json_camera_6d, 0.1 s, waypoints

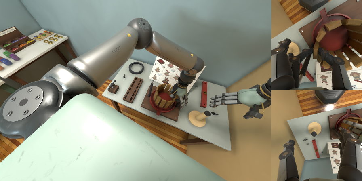R 465 90 448, 0 54 84, -85 -44 28, 126, tips 0 -75 145, 23 74 147, 0 74 147, -23 74 147. L 291 57 670, 6 60 80, -57 -64 52, 5, tips 0 10 144, 23 -78 145, 0 -13 145, -23 -78 145. Base. Camera 798, 0 -53 -85
{"right": {"position": [0.465, 0.090, 0.448], "rotation": [-0.522, 0.719, -0.459, -0.853, -0.443, 0.276], "gripper": 0.126, "thumb": [0.000, -0.075, 0.145], "index": [0.023, 0.074, 0.147], "middle": [0.000, 0.074, 0.147], "ring": [-0.023, 0.074, 0.147]}, "left": {"position": [0.291, 0.057, 0.670], "rotation": [-0.821, 0.485, -0.301, -0.567, -0.639, 0.519], "gripper": 0.005, "thumb": [0.000, 0.010, 0.144], "index": [0.023, -0.078, 0.145], "middle": [0.000, -0.013, 0.145], "ring": [-0.023, -0.078, 0.145]}, "base": [0.000, 0.000, 0.000]}

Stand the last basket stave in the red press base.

{"right": {"position": [0.465, 0.090, 0.448], "rotation": [-0.524, 0.721, -0.453, -0.852, -0.441, 0.283], "gripper": 0.126, "thumb": [0.000, -0.075, 0.145], "index": [0.023, 0.074, 0.147], "middle": [0.000, 0.074, 0.147], "ring": [-0.023, 0.074, 0.147]}, "left": {"position": [0.292, 0.061, 0.678], "rotation": [-0.821, 0.485, -0.300, -0.567, -0.639, 0.519], "gripper": 0.000, "thumb": [0.000, -0.012, 0.131], "index": [0.023, -0.078, 0.145], "middle": [0.000, 0.022, 0.124], "ring": [-0.023, -0.078, 0.145]}, "base": [0.001, -0.001, 0.000]}
